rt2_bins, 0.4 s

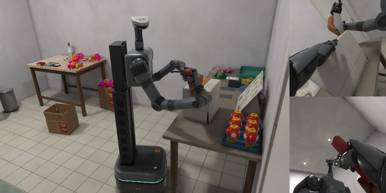R 350 -292 423, -90 32 29, 36 19 91, 0, tips 20 47 119, 24 38 78, 6 33 75, -12 24 70. L 415 50 188, 21 -41 -89, -39 80 -46, 28, tips 58 -103 74, 33 -143 96, 6 -152 101, -22 -144 97. Base. Camera 326 -1570 820, -15 90 -40, 99 14 -5

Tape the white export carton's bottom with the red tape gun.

0 133 139 125 116 134 128 254 128 128 128 128 128 128 128 128 128 128 128 128 128 128 128 128 128 128 221 128 128 128 128 128 128 128 127 128 128 128 128 128 128 128
